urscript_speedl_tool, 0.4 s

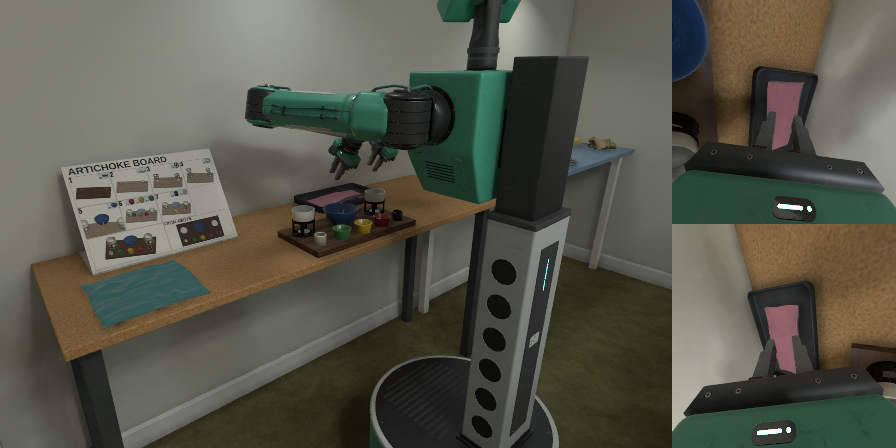R 142 373 1648, -35 82 44, 52 57 -64, 24. L -4 374 1527, -37 82 44, -52 -57 63, 24. Base. Camera 523, 0 35 94, 100 1 0

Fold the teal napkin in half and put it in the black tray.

speedl(in_tool([-0.099, 0.039, -0.035, -0.20, 0.00, 0.00]), a=5) # right
rq_move(185) # right
speedl(in_tool([0.098, -0.040, -0.035, 0.21, -0.01, -0.01]), a=5) # left
rq_move(185) # left
set_base([0.000, 0.000, 0.000])
